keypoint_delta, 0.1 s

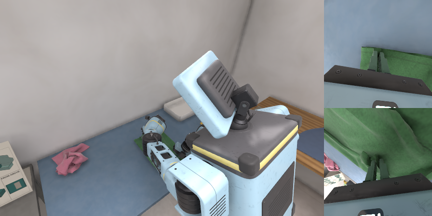R 90 886 685, -56 82 -7, 82 54 -20, 11. L -120 888 884, -54 84 11, 79 45 42, 6. Base. Camera 911, 1 57 82, 100 -2 0

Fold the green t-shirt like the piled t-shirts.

R504500500495496501507504498 L504500503509505504490495494 B500500500
